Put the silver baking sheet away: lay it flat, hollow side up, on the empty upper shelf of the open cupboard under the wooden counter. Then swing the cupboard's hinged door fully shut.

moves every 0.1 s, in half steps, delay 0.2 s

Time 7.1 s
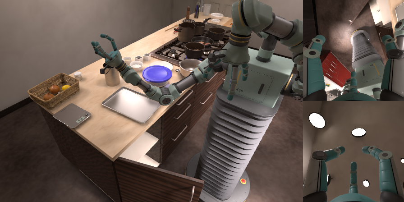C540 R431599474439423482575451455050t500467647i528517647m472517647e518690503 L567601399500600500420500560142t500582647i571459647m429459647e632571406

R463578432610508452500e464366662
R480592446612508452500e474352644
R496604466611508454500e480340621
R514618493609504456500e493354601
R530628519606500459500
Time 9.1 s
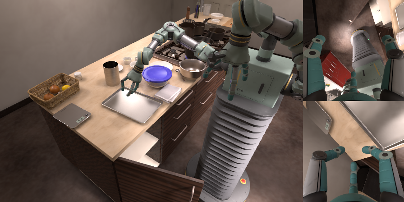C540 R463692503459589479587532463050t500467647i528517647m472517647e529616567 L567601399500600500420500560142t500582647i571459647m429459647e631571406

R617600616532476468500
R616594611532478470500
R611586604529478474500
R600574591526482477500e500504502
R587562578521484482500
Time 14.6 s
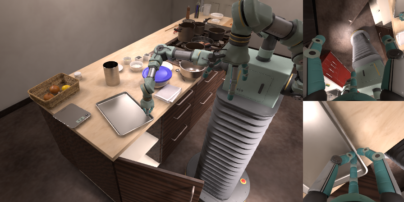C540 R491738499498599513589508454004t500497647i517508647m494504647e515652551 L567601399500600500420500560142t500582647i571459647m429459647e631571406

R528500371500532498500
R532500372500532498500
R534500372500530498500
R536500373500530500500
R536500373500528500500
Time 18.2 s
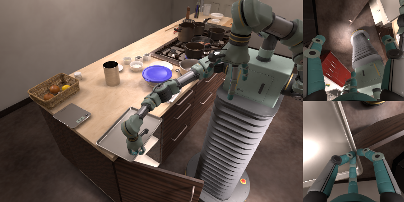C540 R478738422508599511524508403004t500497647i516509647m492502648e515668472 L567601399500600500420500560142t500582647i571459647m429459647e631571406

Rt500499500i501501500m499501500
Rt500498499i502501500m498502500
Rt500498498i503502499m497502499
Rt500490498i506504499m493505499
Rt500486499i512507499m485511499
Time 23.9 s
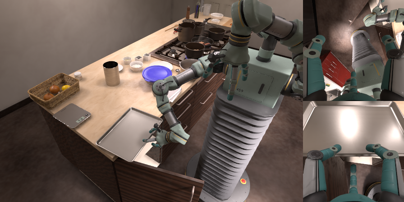C540 R496738446430559540568540561070t500457647i538522647m463521647e512665476 L567601399500600500420500560142t500582647i571459647m429459647e631571406

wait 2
R497498505504500507500t500505500i496498500m505498500
R489500510507500514500
R478504513513500524500t500506500i496498500m505498500
R471508518517500531500t500506500i496498500m505497500
R464510520522500536500t500506500i496497500m505497500
R462512522524500538500t500506500i496497500
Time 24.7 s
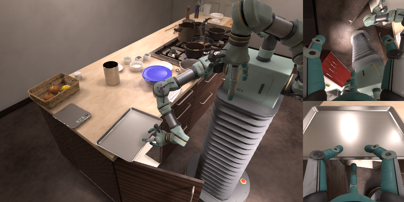C540 R493739448424549543564543563059t500464647i534520647m468519647e514666473 L567601399500600500420500560142t500582647i571459647m429459647e631571406

R462510522521500540500t500506500i496497500m505497500
R464510520520498538500t500506500i496498500m505497500
R471506518517498531500t500506500i496498500
R480504516513498524500t500506500i496498500m505497500
R489500510509500514500t500506500i496498500m505497500
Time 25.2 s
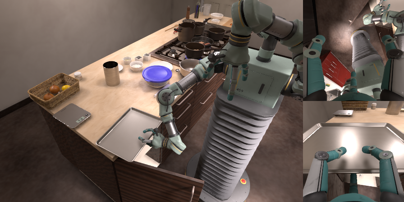C540 R485741452415522548552549570043t500473647i528516647m475515647e520674467 L567601399500600500420500560142t500582647i571459647m429459647e631571406

R497498505t500506500i496498500m505497500
R502496500501500502500t500506500i496498500m505497500
Rt500506500i496498500m505497500
Rt500506500i496498500m505497500
Rt500506500i496498500m505497500
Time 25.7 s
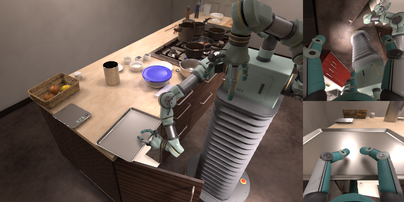C540 R483741453414515549549549572027t500482647i522513647m482511647e522677466 L567601399500600500420500560142t500582647i571459647m429459647e631571406

Rt500506500i496498500m505497500
Rt500506500i496497500m505497500
Rt500506500i496497500m505497500
Rt500507499i496497500m505497499
Ri495498500m505497499
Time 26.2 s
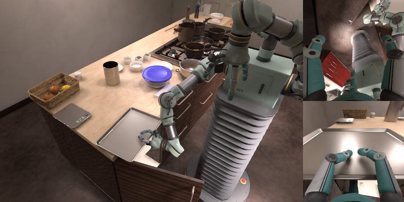C540 R483741453414515548549549572013t500490648i517510647m489507647e522676466 L567601399500600500420500560142t500582647i571459647m429459647e631571406

Ri495498500m501499499
Ri495498500
Ri495497500
Ri495497500
R503494503i495497499
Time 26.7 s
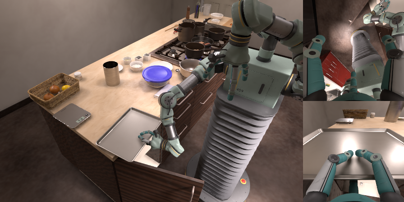C540 R483741453414515548549550572007t500491648i511506647m489507647e522676466 L567601399500600500420500560142t500582647i571459647m429459647e631571406

R500476498i495497499
R496452493t500507497i494497497m507496497
R492420490497502495500t500514492i485491490m518490490
R490396491492506490500t500520487i477486481m528483480
R496384501484514480500t500523484i474483477m530481475
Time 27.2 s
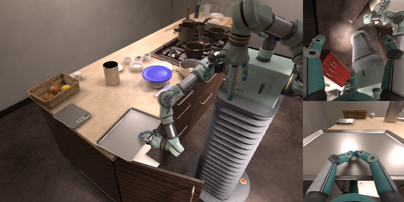C540 R482738453414515549549549572003t500494647i506505647m487508648e521674465 L567601399500600500420500560142t500582647i571459647m429459647e631571406

R501378513480520473500
R510374521475522467500m530482476e450382562
R523374524475520465500
R556386517478510470500
R588400510483500476500
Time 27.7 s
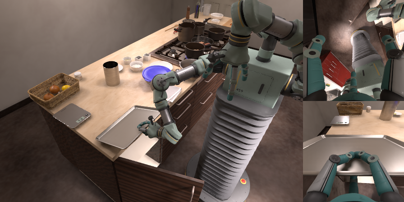C540 R482715454425539554566547558000t500497646i505505646m489507647e509647475 L567601399500600500420500560142t500582647i571459647m429459647e632571406

R620420504486496480500
R636432499486496482500
R636442499482504479500
R630448500477514474500e509446496
R618452503474522469500e503458513
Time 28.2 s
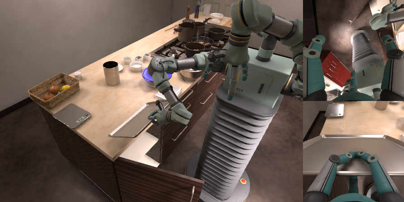C540 R503700456433558547573542553000t500497646i505505646m489507647e509627476 L567601399500600500420500560142t500582647i571459647m429459647e632571405

R610454505470526468500e501468523
R604456504470526468500e497470528
R600462503472526469500e498478526
R586498500478524472500e491510521
R570534500483518477500e489544510
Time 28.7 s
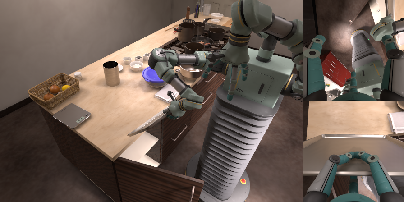C540 R524693457455579542588532534000t500497646i505505646m489507647e509620481 L567601399500600500420500560142t500582647i571459647m429459647e631571406

R543560500e487564501
R522562501495506495500e491562496
R510542500e496542493
R506520501e500520492
R506504501e502506492
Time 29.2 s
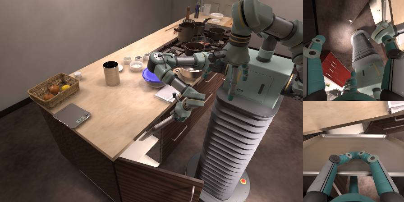C540 R533701457467586538594525524000t500497646i505505646m490507647e507627483 L567601399500600500420500560142t500582647i571459647m429459647e631571406

Re501498494
hold
hold
hold
R502496499 L506502501
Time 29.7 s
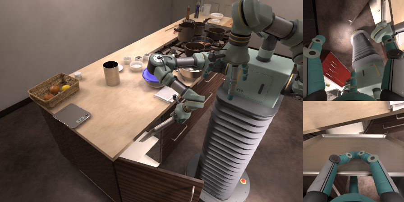C540 R533703457467586538594525524000t500496646i505505646m490507647e507629482 L567601399500600500420500560142t500582647i571459647m429459647e631571406

R504502501e500508498 L506508501e493514503
R504512499e500518498 L508518502e493524503
R504524501e500530498 L508530502e491538502
R504536499e501542496 L508542502e491550502
R504548499e501552496 L506554501e495558497
R504560499e501562496 L506566501e498562489
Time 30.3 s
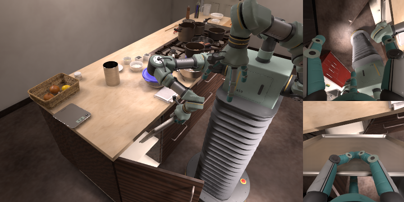C540 R533707457467586538594525524000t500496646i505505646m490507647e507633482 L567604399500600500420500560142t500582647i571459647m429459647e632575406

R504558501e501562496 L506564501e498562491
R504554501e501558496 L508558502e497562495
R504548501e500554498 L508554502e494562501
R504548501e500556498 L508554502e493562503
R504550501e500556498 L506556501e492562500
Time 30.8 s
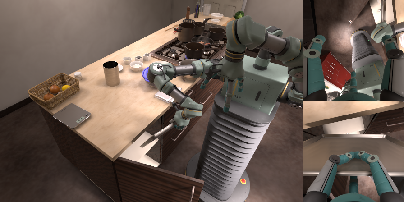C540 R533719457467586538594525524000t500496646i505505646m490507647e507645482 L567616399500600500420500560142t500582647i571459647m429459647e632586404

R504550499e501556496 L506554501e492560500
R504548499e501552496 L506552501e492560500
R504546499e501552496 L506552501e493560503
R504548499e501554496 L506554501e494560501
R504544501e500550498 L506550501e493558504
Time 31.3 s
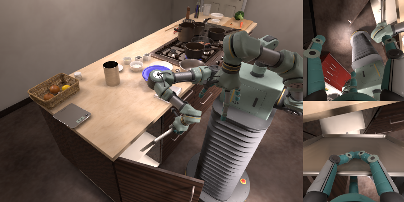C540 R533730457467586538594525524000t500496646i505505646m490507647e507656482 L567627399500600500420500560142t500582647i571459647m429459647e632597404

R504544501e500550498 L506550501e491558504
R504546501e500552498 L506552501e493558503
R504548501e501552496 L506552501e494560501
R504550499e501554496 L506554501e494560499
R504546499e501552496 L506552499e494560501
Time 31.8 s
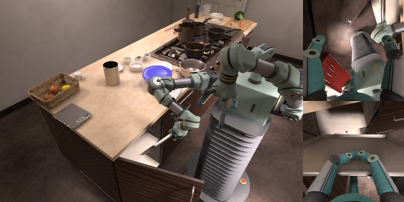C540 R533740457467586538594525524000t500496646i505505646m490507647e507667482 L567638399500600500420500560142t500582647i571459647m429459647e632607404

R504546499e501552496 L506552501e493560503
R504546501e500552498 L506552501e493560504
R502548500e500554498 L506552501e493560503
R502550500e500554498 L506554501e494560501
R502550499e501554496 L506554501e494560501
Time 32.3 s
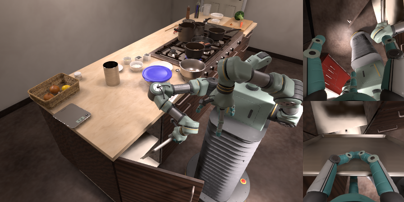C540 R533751457467586538594525524000t500496646i505505646m490507647e507677482 L567648399500600500420500560142t500582647i571459647m429459647e632618405

R504550499e501554496 L506554501e494560501
R504548499e501554496 L506552501e491560502
R504542501e500550498 L506546501e490560508
R504532501e502540499 L506538501e487556513
R504520501 L504526501e489542512
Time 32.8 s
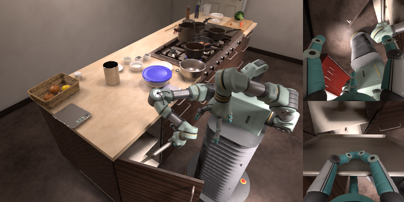C540 R533762457467586538594525524000t500496646i505505646m490507647e507688482 L567659399500600500420500560142t500582647i571459647m429459647e632629405

Le490526506
hold
hold
hold
R498514501507496506500
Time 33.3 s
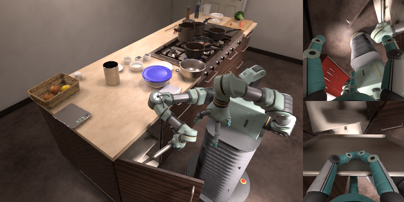C540 R533766457467586538594525524000t500496646i505505646m490507647e507691482 L567663399500600500420500560142t500582647i571459647m429459647e631633406

R493534503512492511500
R486562505518484519500
R482584506521480523500
R480602508524476528500
R477612509526474531500e529602431 L506500501
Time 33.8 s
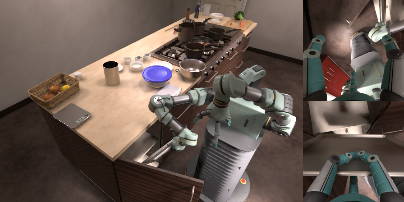C540 R531772458461582541591529530000t500497646i505505646m490507647e508694479 L567663399500600500420500560142t500582647i571459647m429459647e631634406

R472616514527474533500e533612438
R465616518529474534500e537616449
R455614526529478534500e538612462
R445608534529482534500
R433600542527488533500
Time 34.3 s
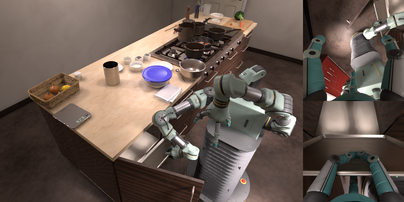C540 R523797460436562546576540552000t500497646i505505646m489507647e515718465 L567663399500600500420500560142t500582647i571459647m429459647e631634406

R423590548523492532500
R415582554521496532500
R411574557521500532500
R408572561522502530500
R410570559520502529500e528598554
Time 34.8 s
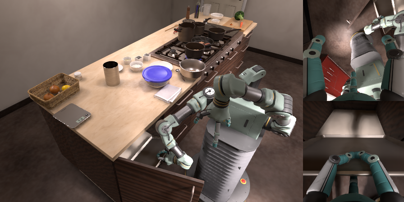C540 R507815469423540550564545562000t500497646i505505646m489507647e520737468 L567663399500600500420500560142t500582647i571459647m429459647e631634406

R413572558518502529500e538606564
R420572553516502526500e550608557
R436570545513502522500e561604545
R455568533511500515500i475483478e568592524
R475562521
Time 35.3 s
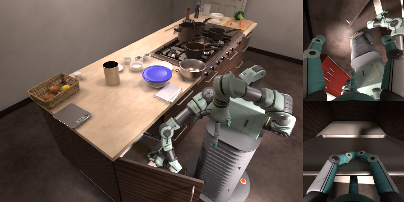C540 R490830480419520556557549566000t500497645i505505646m489507647e527756478 L567663399500600500420500560142t500582647i571459647m429459647e631634406

R487558511
R495552505
R497546503e568554489
R500530502e550540495
Re529524499
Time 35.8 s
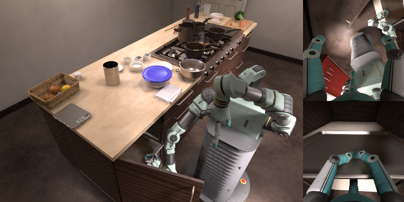C540 R486842482419515556555549567000t500497646i505505646m489507647e540769478 L567663399500600500420500560142t500582647i571459647m429459647e631634406

hold
R504502501498500500500
hold
hold
hold
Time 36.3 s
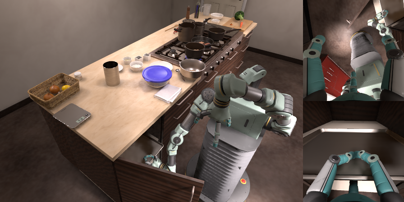C540 R486844482418514556555549568000t500496646i506504646m490506647e544772479 L567663399500600500420500560142t500582647i571459647m429459647e631634406

Rt500516489i479487482m524485481
Rt500494498i499499495m505497493
Rt500470502i524513501m480511500
R504502501t500465502i531518502m473516500
Rt500468501i531519503m469518501
Rt500481499m482510500
Rt500492499i508505499m493504499
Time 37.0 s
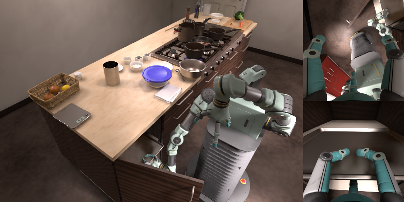C540 R486845482418515556555549567048t500467648i527515647m473516647e544772478 L567664399500600500420500560142t500582647i571459647m429459647e631634406

Ri502501500m499500500
hold
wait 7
R509492496497500497500
R524486485492500492500
R543480473489500485500
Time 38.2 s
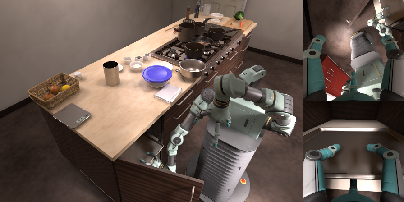C540 R486845483418515556555549567074t500455646i539522647m461522646e543772479 L567663399500600500420500560142t500582647i571459647m429459647e631634406

R561478459486500480500
R574480448484500480500
R584484442486500482500
R578498446487502485500
R559518460493502488500
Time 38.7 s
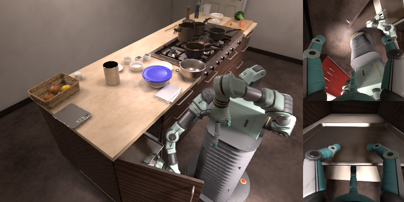C540 R496843476421528554560548563074t500455646i539522647m461522646e535766480 L567663399500600500420500560142t500582647i571459647m429459647e631634406

R522530487494502492500
R480528516497500495500
R445516541
R426506554
R417500563e468484532
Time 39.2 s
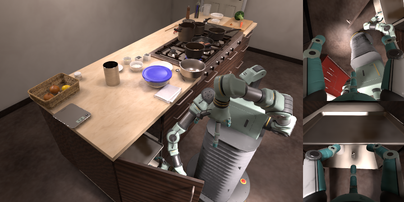C540 R502847472423537553564547560074t500455646i538522647m461522646e537767479 L567663399500600500420500560142t500582647i571459647m429459647e631634406

R415498564
R413496564i501500500
R413494564
R420494559t500499501i502500500
R430494551
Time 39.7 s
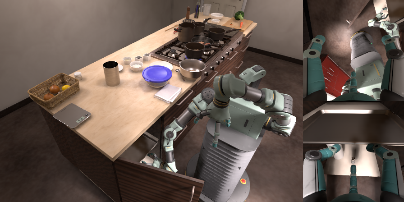C540 R486848483423537553564547561073t500456646i538523647m461522646e531764486 L567663399500600500420500560142t500582647i571459647m429459647e631634406

R450494538
hold
Rt500499500i502499500
hold
hold
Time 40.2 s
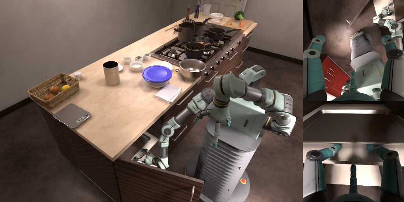C540 R475848491424537553564547561074t500455647i538523647m461522646e528763489 L567663399500600500420500560142t500582647i571459647m429459647e631634406

hold
R517488488t500505500i496497500m504498500
R537480472
R569476450499500498500t500505500m504498500e494490480
R591476435t500506500i495497500m504498500e501492471
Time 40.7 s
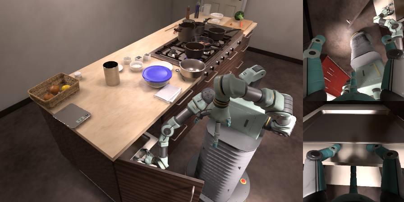C540 R476847490423537553564547561068t500458647i536521647m463521646e528762489 L567663399500600500420500560142t500582647i571459647m429459647e631634406

R610478423497500495500t500506500i495497500m504498500e509498463
R618478419497500495500t500506500m504498500e516502457
R619470413498498491500t500506500i495497500m504498500
R615456412498496489500t500506500i495497500m504498500
R601428411504490484500t500506500m504498500
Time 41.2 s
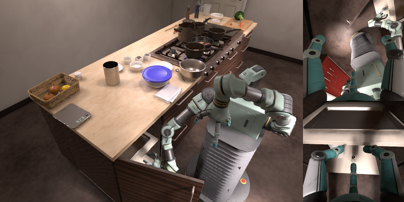C540 R496843476425540552566546560054t500466647i530517647m468518647e529761483 L567663399500600500420500560142t500582647i571459647m429459647e631634406

R582398414507486479500t500506500i495497500m504497500
R558370419512480476500t500506500i495497500m504497500e456408442
R538350427515476473500t500506500i495497500m504497500e446374432
R524338432519474472500t500506500i495497500m504498500
R519334435521474472500t500506500i495497500m504498500
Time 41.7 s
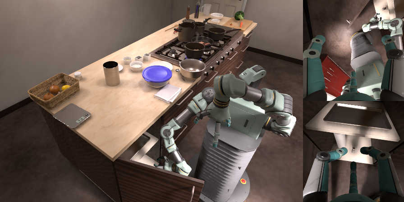C540 R511828461426548547565536567040t500475647i524514647m473515646e526754476 L567663399500600500420500560142t500582647i571459647m429459647e631634406

R517332436521474470500t500506500i495497500m504498500e464344444
R517332436519474472500t500506500i495497500m504498500e474348453
R517334436519474470500t500506500i495497500m504498500
R517334436518474469500t500506500i495497500m504498500e489356475
R515336436518476467500t500506500i495497500m504498500e495358486
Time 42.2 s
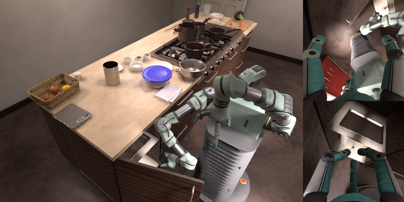C540 R515796447428557540556514582024t500484647i517510647m479512647e517724464 L567663399500600500420500560142t500582647i571459647m429459647e631634406

R511336435516478467500t500506499i495497499m504498500e499358494
R505340433513482464500t500506499i495497499m504497500e503366505
R498342430509486461500t500506500i495497500m504497500e508376510
R485350425505496454500t500504500i496498500m504497500e508394516
R472362417501502451500i496498500m504498500e512416511
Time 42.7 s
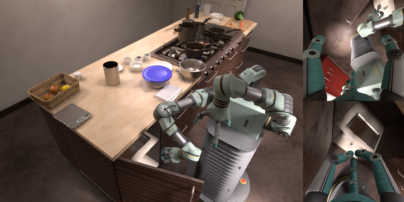C540 R518762433438570536543491590007t500494647i509505646m485509647e516691462 L567663399500600500420500560142t500582647i571459647m429459647e631634406

R463390405500506457500i495497499m505498500e520452486
R457420393499506469500m505498500e529490455
R459454386498504481500m505497500e540518425
R460478384i496497499m505497500
R461500384m505497500
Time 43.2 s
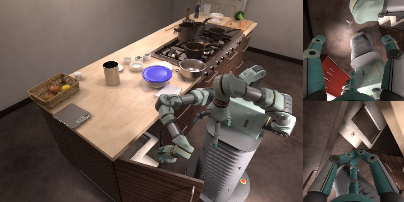C540 R511742414459583538541479589001t500494647i507505648m491506647e520680459 L567663399500600500420500560142t500582647i571459647m429459647e631634406

R465516393t500504498i495497497m503498498
R473544416t500506497i493496495m505497496
R479568440t500505497i493496496
R488588462t500505497m505497497
R493594478
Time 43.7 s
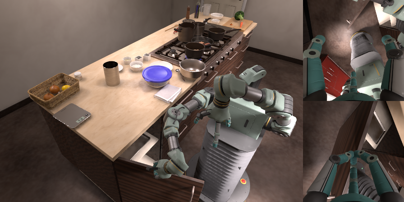C540 R505746394462584538541478588000t500494647i507504647m492505647e531692442 L567663399500600500420500560142t500582647i571459647m429459647e631634406

R498586489
R499572494
R502546499
R502524500t500504498
Ri494497497
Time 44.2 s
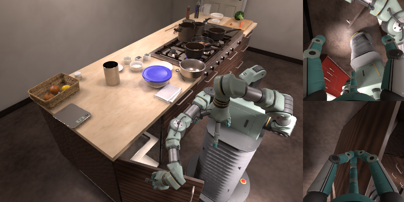C540 R504763390461584539541479589000t500494647i506504648m492505647e535705437 L567663399500600500420500560142t500582647i571459647m429459647e631634406

hold
hold
hold
R510496521
R516496539502500499500
R522496554505498497500t500503498
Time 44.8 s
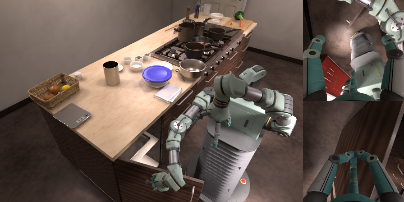C540 R504764390461584538541479589000t500494647i506505648m492505647e535706438 L567663399500600500420500560142t500582647i571459647m429459647e631634406

R526496564508496494500
R528496574512490491500i495497497
R530498583518486486500
R529500597523478483500i495498497
R524500606524474483500
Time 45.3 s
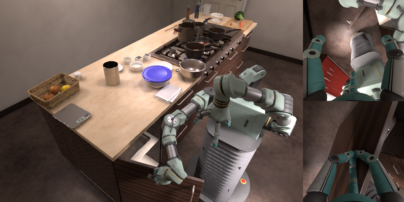C540 R508764402462583541536472589000t500493647i506504647m492503647e525702447 L567663399500600500420500560142t500582647i571459647m429459647e631634406

R520502609524472483500e458474564
R513506610524470483500e461478563
R508508607524470485500e465484560
R502508605526468488500
R495510601525468489500e469498561
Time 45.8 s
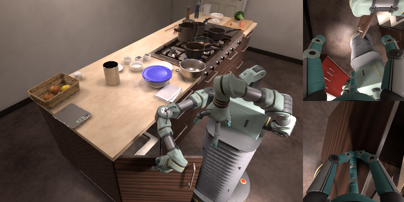C540 R511765421462580547518457588000t500493647i506504647m493504647e517698458 L567663399500600500420500560142t500582647i571459647m429459647e631634406

R491512601525468489500e471500561
R483514597525466491500i495498497e473506562
R480516596525466491500e475512562
R476518593524466493500t500503498m504499498e477520562
R471518590524466495500e476524568
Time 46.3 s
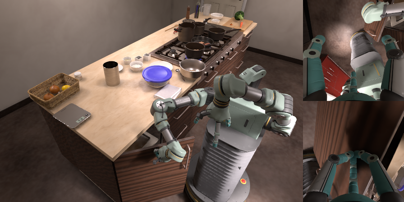C540 R508767441457575551495442581000t500493647i506504647m493504647e511696470 L567663399500600500420500560142t500582647i571459647m429459647e631633406

R468518585523466497500
R465518580523468499500t500503498
R465518572521470499500
R464518566518472500500e487518555
R466516556516474500500e492522550
